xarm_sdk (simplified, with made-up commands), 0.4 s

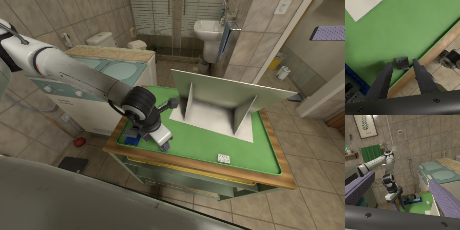R 436 -207 448, -3 100 -7, 94 1 -34, 128. L 345 118 60, 15 -9 -98, -55 -84 0, 48. Base. Head 15 50. Camera 144 20 500, 62 17 -77, 26 -97 0
right.set_servo_cartesian([435.8, -206.5, 447.7, -101.7, -69.8, 12.9])
right.set_gripper_position(850)
left.set_servo_cartesian([345.3, 117.5, 59.9, -179.9, -10.0, -33.2])
left.set_gripper_position(319)
base.move(0.0, 0.0, 0.0)
head.move(15.0, 50.1)

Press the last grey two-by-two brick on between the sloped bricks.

right.set_servo_cartesian([435.8, -206.5, 447.7, -101.7, -69.9, 13.0])
left.set_servo_cartesian([345.1, 117.3, 35.3, -179.9, -10.0, -33.2])
base.move(0.0, -0.1, 0.0)
